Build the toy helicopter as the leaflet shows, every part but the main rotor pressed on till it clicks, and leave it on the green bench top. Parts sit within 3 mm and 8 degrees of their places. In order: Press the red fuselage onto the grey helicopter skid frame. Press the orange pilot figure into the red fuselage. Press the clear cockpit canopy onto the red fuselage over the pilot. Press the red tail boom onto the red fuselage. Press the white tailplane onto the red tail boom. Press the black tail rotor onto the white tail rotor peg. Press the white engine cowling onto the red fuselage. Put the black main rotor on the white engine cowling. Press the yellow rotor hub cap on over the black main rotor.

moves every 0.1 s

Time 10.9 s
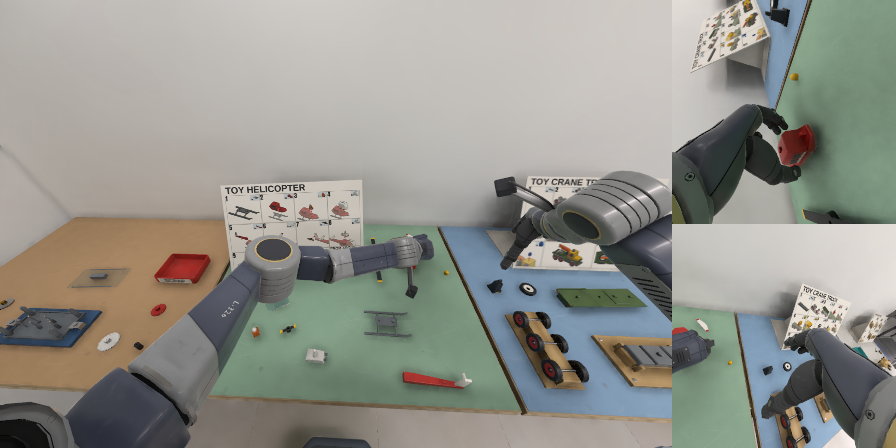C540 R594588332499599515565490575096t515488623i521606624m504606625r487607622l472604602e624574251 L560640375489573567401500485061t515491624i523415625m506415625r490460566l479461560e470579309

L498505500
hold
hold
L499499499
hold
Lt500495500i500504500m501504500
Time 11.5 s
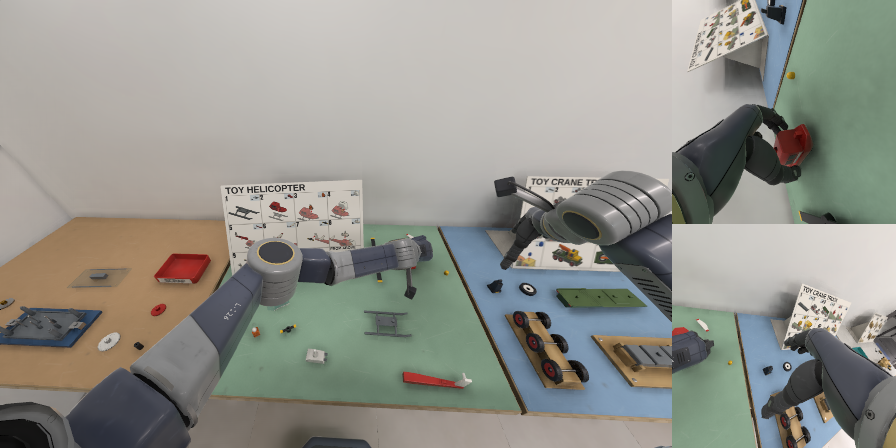C540 R594588332499599515565490575096t515488623i521606624m504606625r487607622l472604602e624574251 L560641375489573567401500485061t515491624i523415625m506415625r490460566l479461560e470580309

L499498499i500505500m501505500
L499497499t500495500i500505500m500505500
Lt500496500i500505500m500505500
L499498498t500496500i500505500m500505500
Lt500496500i500505500m500505500
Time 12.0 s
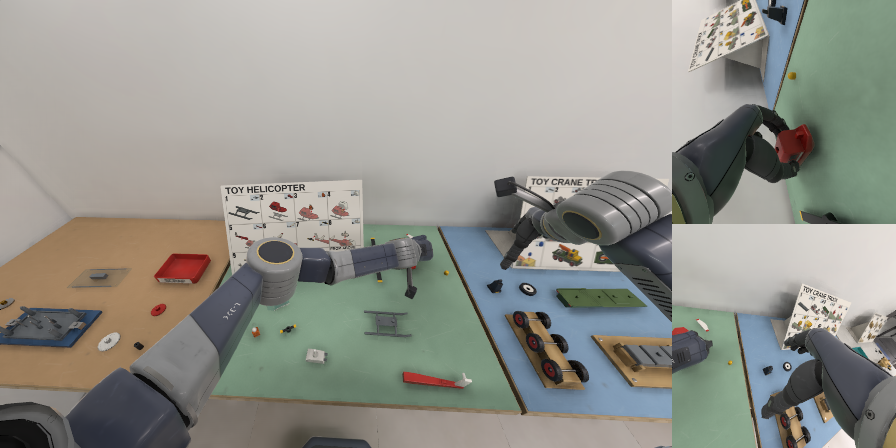C540 R594588332499599515565490575096t515488623i521606624m504606625r487607622l472604602e624574251 L560641375489573567401500485046t515484624i523423625m507423625r490460566l479461560e470580309

Lt500496500i500505500m500505500
L499499499t500496500i500505500m500505500
Lt500496500i500505500m500505500
Lt500496500i500505500m500505500
Li500501499m500502499
Lt501488498i500504499m500505498r500500498l500500498
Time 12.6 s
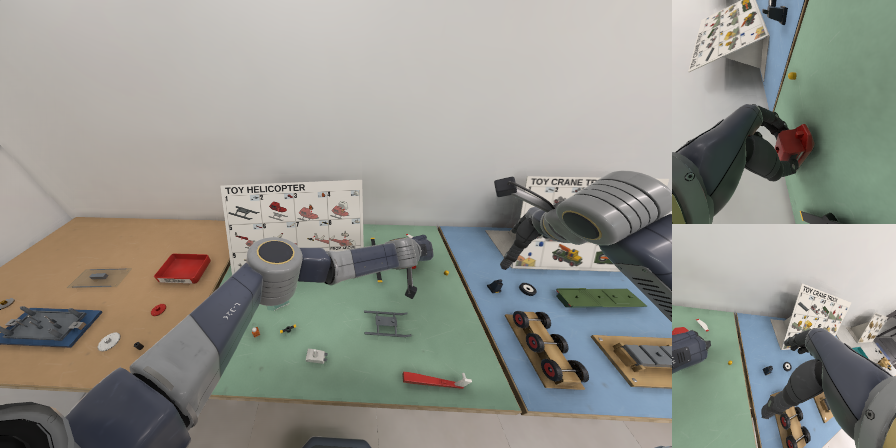C540 R594588332499599515565490575096t515488623i521606624m504606625r487607622l472604602e624574251 L560641375489573567401500485037t515481625i523429625m507429626r490460566l479461560e470580309

Lt502479495i499508498m499508497r500500497l501500497
Lt502478494i499509498m499509497r500500497
Lt501478495i499511498m499511497r500500497l501499497
Li499512498r500500497
Lt501479495r500500497l501500498
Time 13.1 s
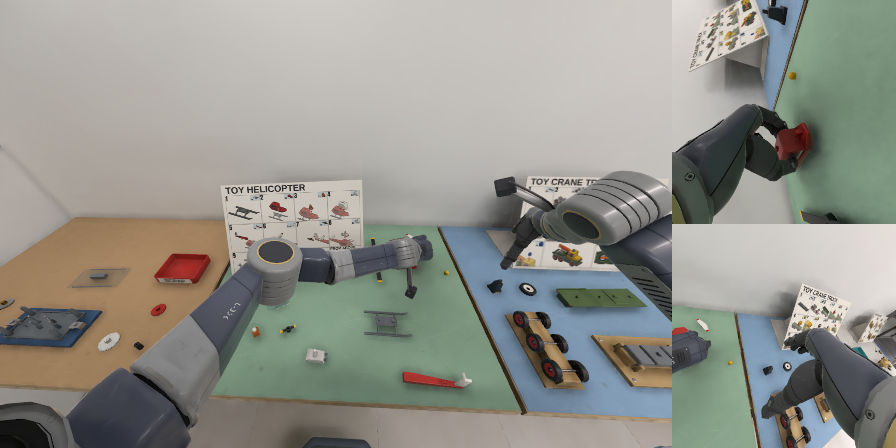C540 R594588332499599515565490575096t515488623i521606624m504606625r487607622l472604602e624574251 L560641375489573567401500485035t515479624i524429625m506429625r490460562l479460555e470580309

Lr500500497l500500498
hold
Lm500511496r500499497l500500498
L499497499
R497502500501497499500 L499488499l500499498
R495505500501494498500 L498479498500501500500
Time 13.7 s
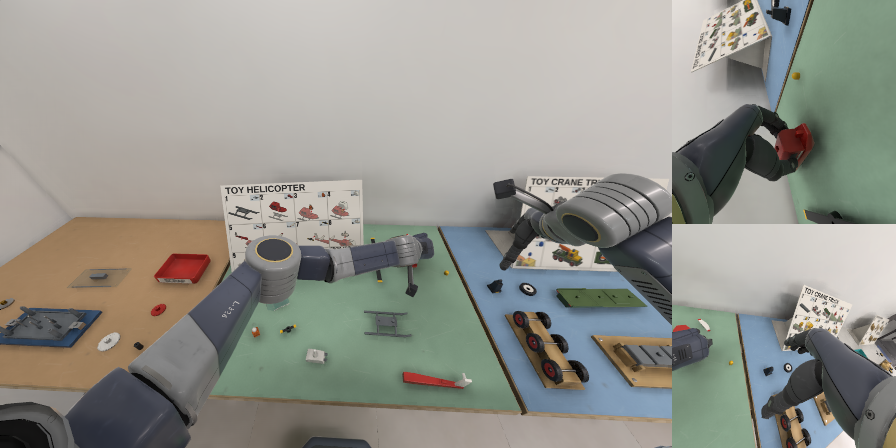C540 R594589333499599515562489577096t515488623i521606624m504606625r487607622l472604602e624574250 L560638375490573568401500485035t515479624i524430626m506430625r490459557l478460552e470579309

R494507500501491497500 L495480494500506500500r500499499
R493508501502488497500 L492485489500513499500e477490509
R492508502502487497500 L488488485500517499500
R493508501502488497500 L487489482500518500500r499499499l500499500
R493507501502488496500 L486491480500518500500
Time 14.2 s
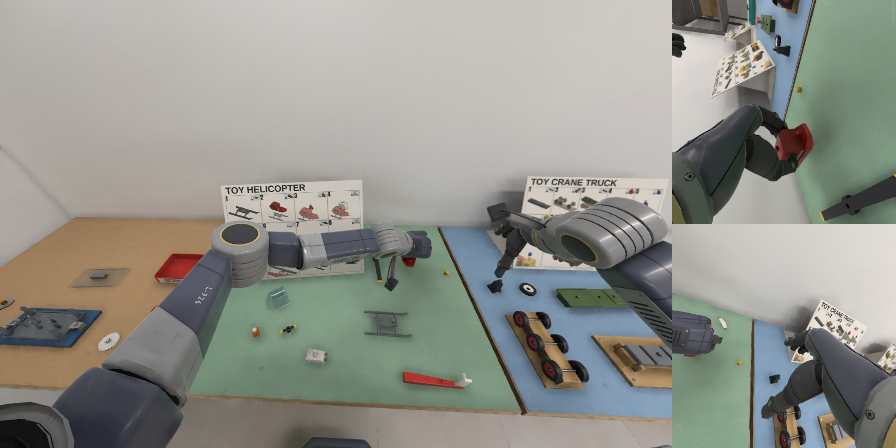C540 R591593334501598518543483589096t515488623i521606624m504606625r487607622l472604602e624580246 L556630368508573568401500512034t515479624i524430626m506430625r490458556l478459551e456574313

R494507501502488496500 L486492479499518500500
R494507501502488496500e500507489 L485493479499519500500
R494507500502488496500 L485494478500519500500
R494506500502488496500 L485495478500519500500
R495506501502488496500 L485495478499519500500
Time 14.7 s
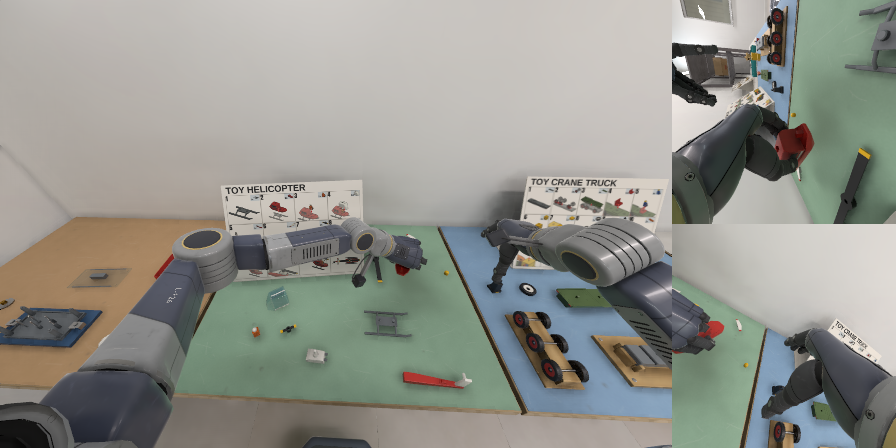C540 R588597335504597522520478595096t515488623i521606624m504606625r487607622l472604602e623584240 L549627357531573561411500545034t515479624i524430626m506430625r490458556l478458551e440577313

R495506501502488496500 L485495478499519500500
R495506501501488495500 L485496477500519500500
R494507501501488495500 L485497477500519500500
R494506500502488495500 L485497478499519500500e490510495
R494506500502488495500 L486498478499519500500e493507496
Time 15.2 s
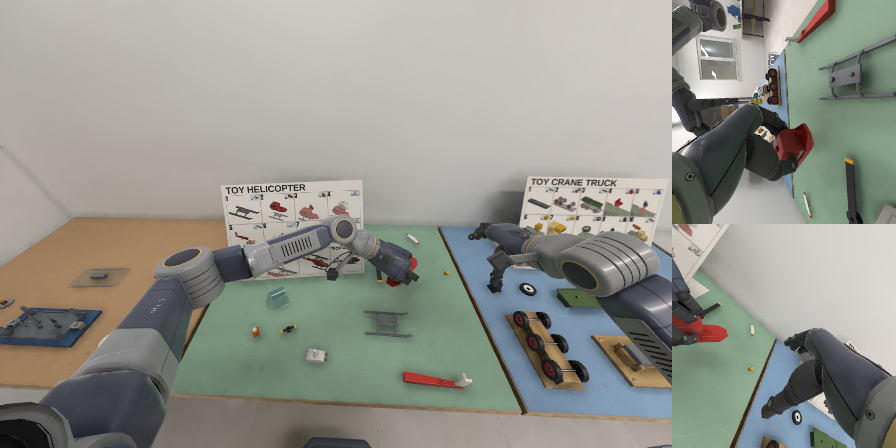C540 R586601336508596526495474596096t515488623i521606624m504606625r487607622l472604602e622588236 L542625345550573546432500574034t515479624i524430626m506430625r490458556l478458551e432586310

R495506500501488495500 L486499479500519500500e495507496
R495506501501488495500 L485500479500519500500e496508496
R495506501502488495500 L485500479499518500500e498505498
R494506501502488495500 L486500479499518500500e499502499
R494507500502489495500 L487501479500519500500
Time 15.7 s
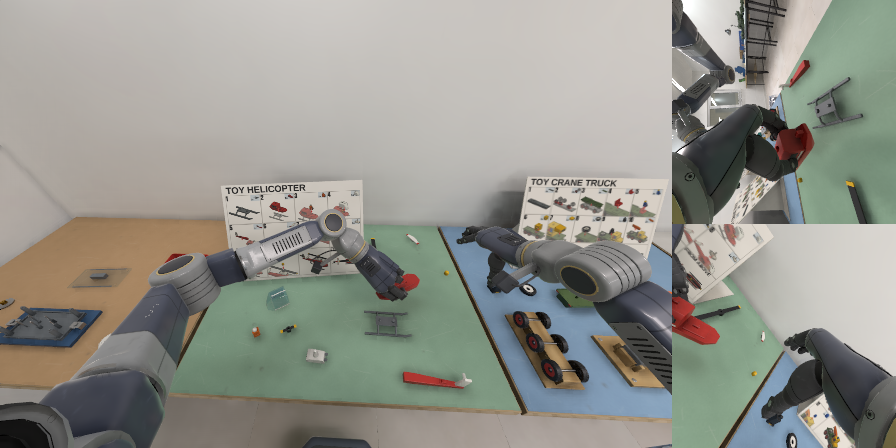C540 R583605337511594531471473592096t515488623i521606624m504606625r487607622l472604602e622589233 L535625333564573526462501593034t515479624i524430626m506430625r490458556l478458551e429589308

R494507500502489495500 L487502480500519500500
R494507501501488495500e501497499 L487503481499519500500
R494507501501488494500 L488504482499519501500
R494507501502488494500 L489505483500518501500
R494508501502489495500 L491506486500516500500
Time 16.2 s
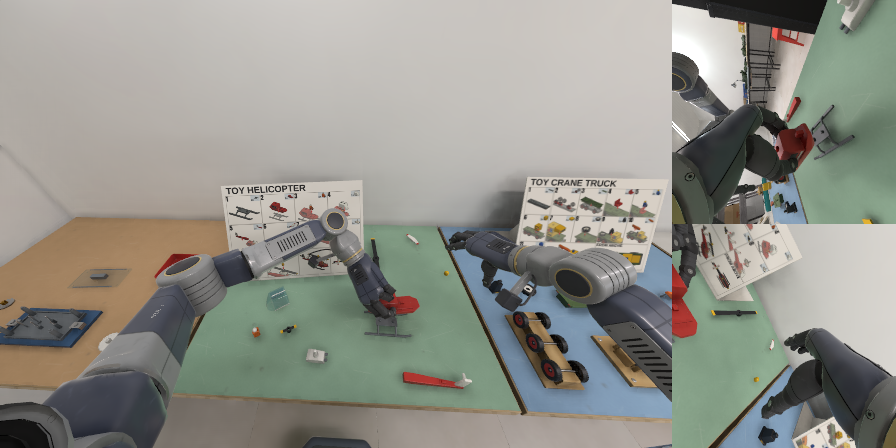C540 R580610339513592536448475582096t515488623i521606624m504606625r487607622l472604602e622589232 L529628322568573502496501600034t515479624i524430626m506430625r490458556l478458551e431590308

R494508501502489495500 L493508490500514500500e511498503
R494507501501491496500 L496512494500509500500e508499502
R495505501501494497500 L498514497
R497502500501497498500 L499509499
R498500499500499499500 L499503499
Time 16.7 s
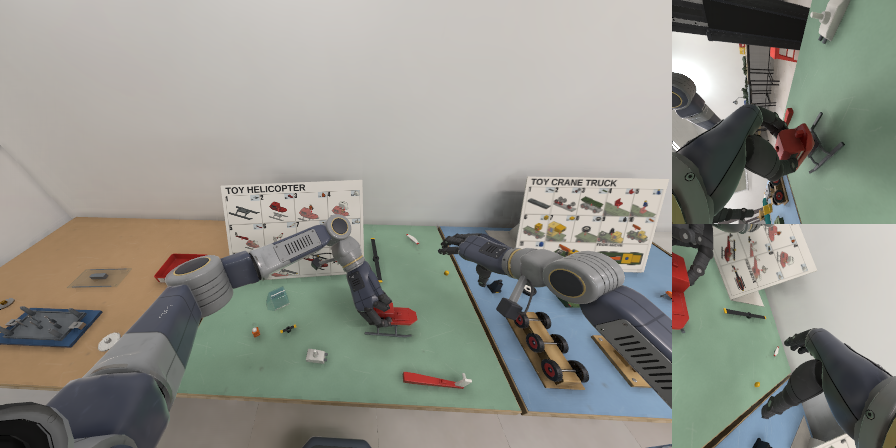C540 R579613340514591540437477574096t515488623i521606624m504606625r487607622l472604602e622590233 L528633320568573494507501600034t515479624i524430626m506430625r490458556l478458551e435591309

hold
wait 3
R498499498
hold
R498499498
hold
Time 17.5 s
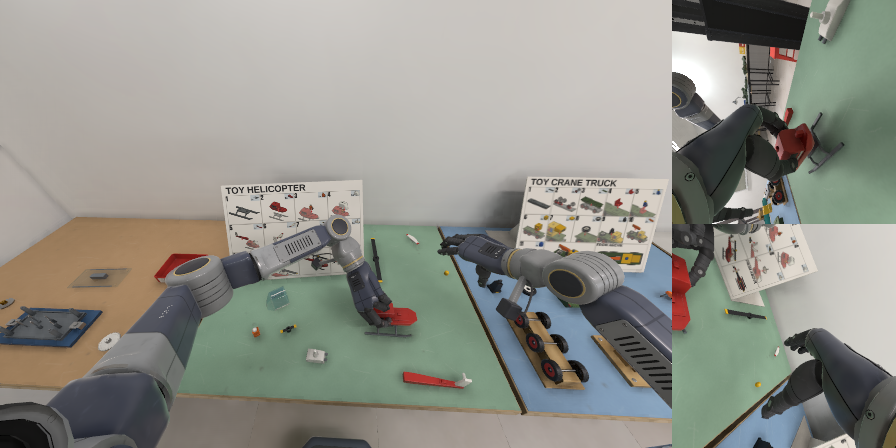C540 R578613339514591539437477575096t515488623i521606624m504606625r487607622l472604602e622590233 L528633320568573495507501600034t515479624i524430626m506430625r490458556l478458551e435591309

hold
L498500500501502500500
L498502500502503501500
L499503500
L499503499
L499503499
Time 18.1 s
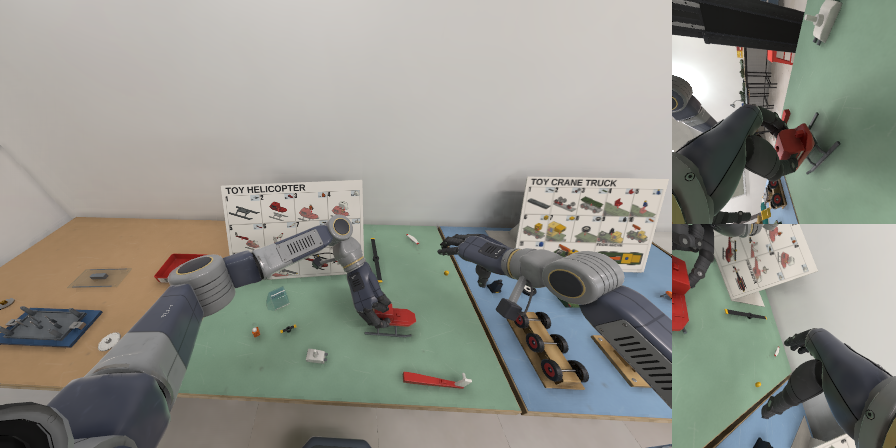C540 R578613339514591539437477575096t515488623i521606624m504606625r487607622l472604602e621590233 L528635320567574494510499600034t515479624i524430626m506430625r490458556l478458551e436591309

L499503499
L499503499
L499503499
L499503499
L499503499
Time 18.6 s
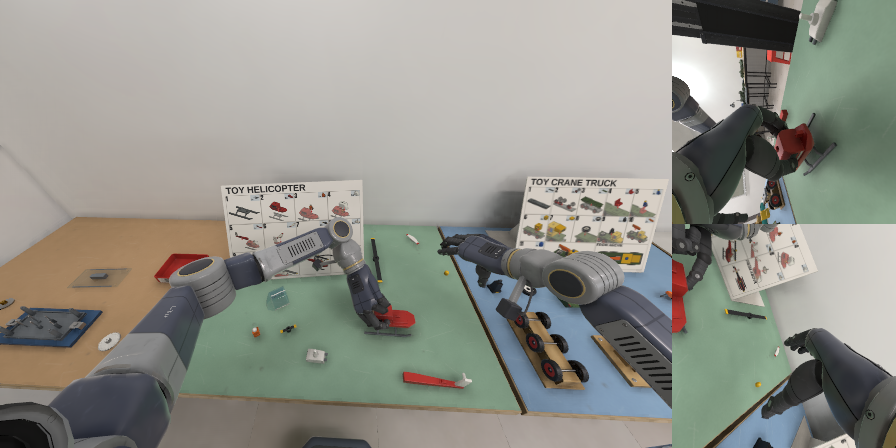C540 R578613339514591539437477575096t515488623i521606624m504606625r487607622l472604602e622590233 L528636320568573494510499600034t515479624i524430625m506430625r490458556l478458551e436592309

L499504499
L499505499
hold
L500503499
L499500499
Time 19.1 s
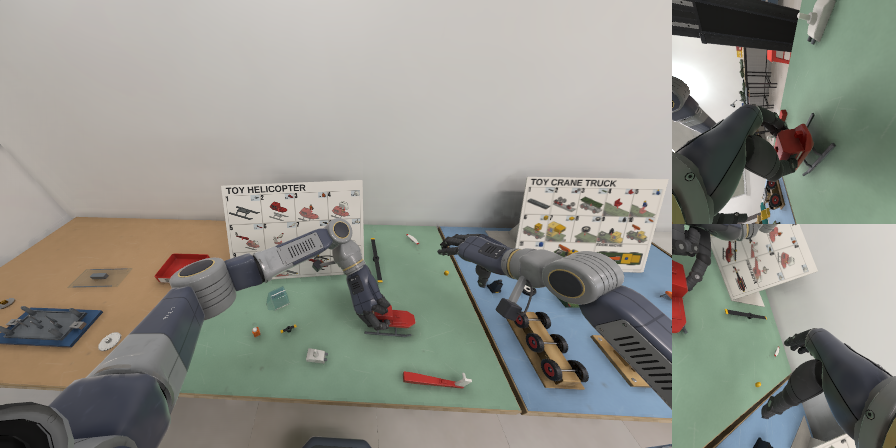C540 R578613339514591539437477574096t515488623i521606624m504606625r487607622l472604602e622590233 L528637320568573494510499600034t514479624i523430625m506430625r490458556l478458551e436592309

L499498499
L499496499
R499498499 L499494499
L499495499
hold
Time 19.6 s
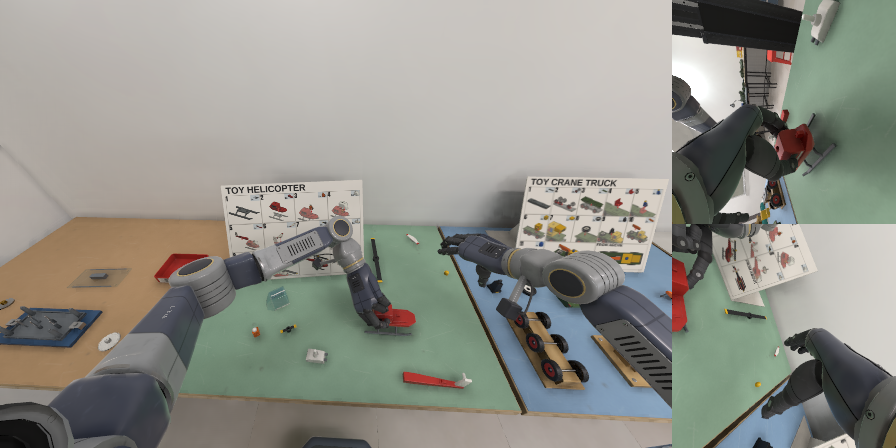C540 R578613339514591539437478575096t515488623i521606624m504606625r487607622l472604602e622590233 L528635320567574494510499600034t515479624i523430625m506430625r490458556l478458551e436591309

hold
hold
L499495499
L499491499500499500500
L498488498500494500500i499511497m500510497r500499500e488496499
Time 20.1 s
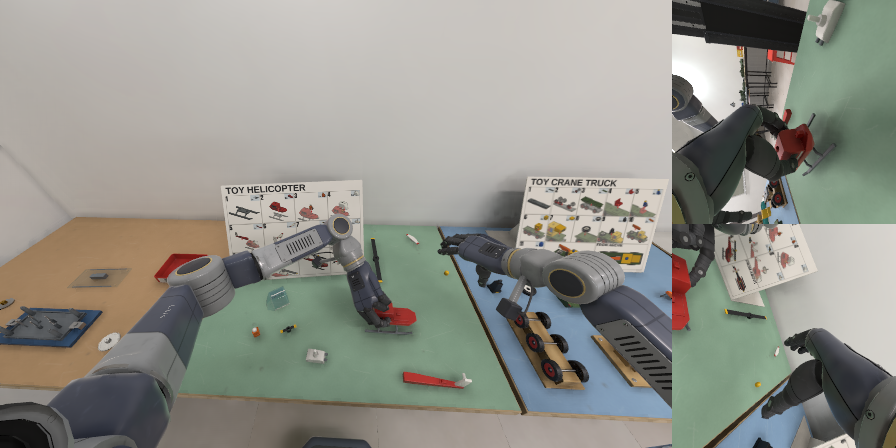C540 R578613339514591539437478575096t515488623i521606624m504606625r487607622l472604602e622590233 L528633320567574495508499600034t515479624i524430625m506430625r490458556l478458551e435591309

L496486498500487499500e478498497
L494486498500484500500
L493487498500483500500
L494489498500482500500
L494491498500482500500
